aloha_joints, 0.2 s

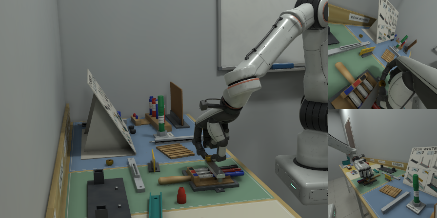R joints -41 7 113 -63 91 97, 476 185 41, 1 0 -100, 37 -93 0, 7, tips 20 45 155, 29 84 157, 9 63 98, -14 59 88, -31 58 80. Torso joints 340. Base. Camera 682 1458 483, -5 -98 -21, -100 6 -3
[-0.713, 0.124, 1.978, -1.095, 1.581, 1.686, 0.05, 0.020, 0.045, 0.155, 0.029, 0.084, 0.157, 0.009, 0.063, 0.098, -0.014, 0.059, 0.088, -0.031, 0.058, 0.080, 0.340, 0.000, 0.000, 0.000]

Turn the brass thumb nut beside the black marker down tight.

[-0.713, 0.126, 1.976, -1.094, 1.581, 1.685, 0.00, 0.027, 0.052, 0.152, 0.027, 0.078, 0.154, 0.009, 0.063, 0.098, -0.014, 0.059, 0.089, -0.031, 0.058, 0.080, 0.340, 0.000, 0.000, 0.000]
